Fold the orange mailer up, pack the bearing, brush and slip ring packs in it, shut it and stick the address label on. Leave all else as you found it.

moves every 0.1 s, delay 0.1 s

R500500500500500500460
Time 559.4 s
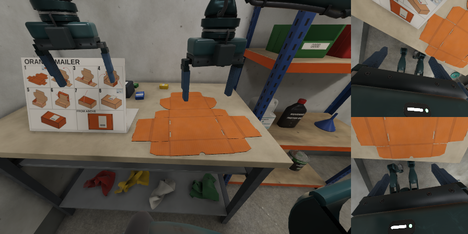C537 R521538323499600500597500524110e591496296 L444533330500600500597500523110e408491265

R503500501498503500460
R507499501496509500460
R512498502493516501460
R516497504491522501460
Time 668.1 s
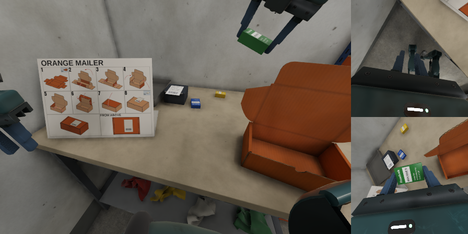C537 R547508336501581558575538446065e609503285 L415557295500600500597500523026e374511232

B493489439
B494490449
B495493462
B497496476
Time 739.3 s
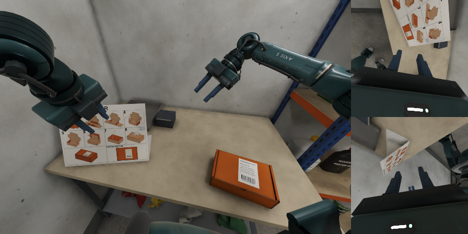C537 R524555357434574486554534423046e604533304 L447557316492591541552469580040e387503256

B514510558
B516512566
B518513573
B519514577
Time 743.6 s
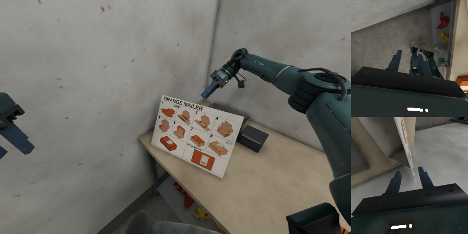C537 R534570383435575488457450425046e586534317 L413558293500600500597500525040e370520232

R491516492500499500500
R488520491e507505497
R486523491e507505496
R487522492
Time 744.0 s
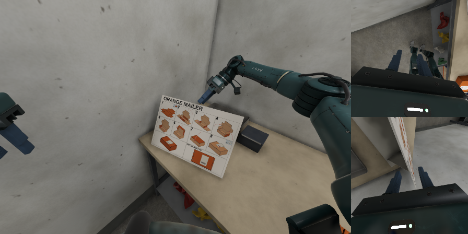C537 R529579379436575487457451424046e590537315 L413558293500600500597500525040e370520232

R489518493
R492513495
R496507498
R499502500
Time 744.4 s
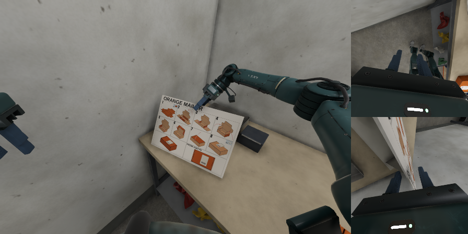C537 R526584377436575487457450424046e590539315 L413558293500600500597500525040e370520232

hold
R500499500500500500460
R500499500500500500460
R500500500500500500460
R500500500500500500464
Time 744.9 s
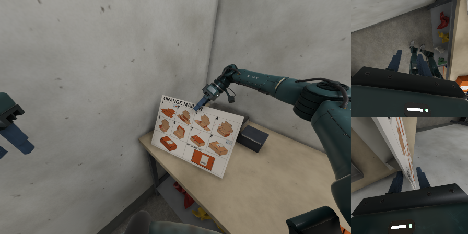C537 R526584377436575487457450424027e590539315 L413558293500600500597500525040e370520232

hold
hold
hold
hold
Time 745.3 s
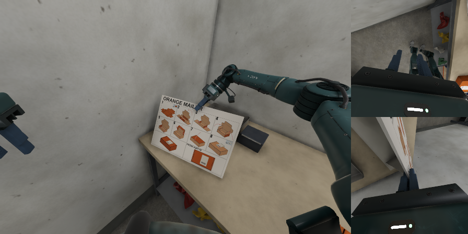C537 R526584377436575487457450424003e590539315 L413558293500600500597500525040e370520232

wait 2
R502494498
R505489496500501500500
R515490489500503501500
R524495482500505501500
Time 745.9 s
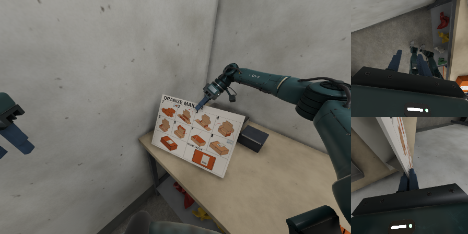C537 R527582377436576488456451425003e592538314 L413558293500600500597500525040e370520232

R530498478499506501500
R529498478499506501500
R528500478499506501500
R528500478499506500500
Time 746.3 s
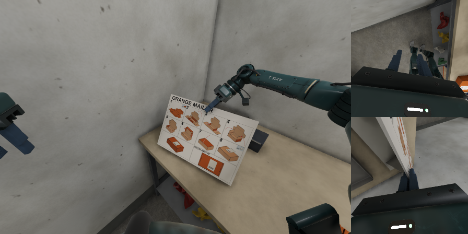C537 R539581368434575494450451429003e609538301 L413558293500600500597500525040e370520232

R529499478499506500500
R529499478499506501500
R529499478499506501500
R528499478499506501500
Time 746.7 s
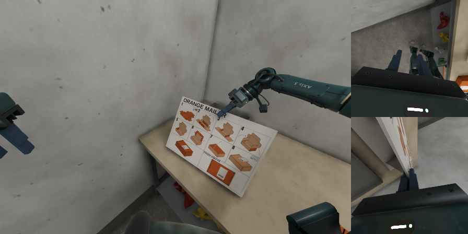C537 R552581358434575500443450434003e620539288 L413558293500600500597500525040e370520232

R528499479500506500500
R527500480500506501500
R519505486500504501500
R510510492499502501500
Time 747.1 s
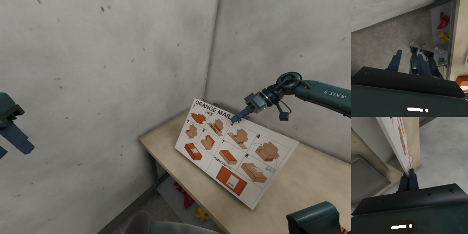C537 R562581351435575506438451439003e626541277 L413558293500600500597500525040e370520232

R503508497
R500504500499500500531
hold
R500500500
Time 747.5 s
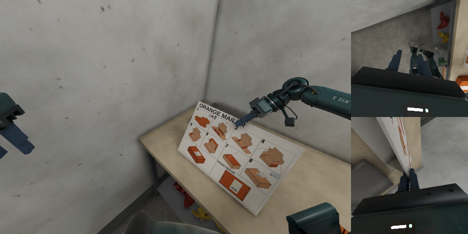C537 R565584349434575506437450440009e627542275 L413558293500600500597500525040e370520232

hold
hold
hold
hold
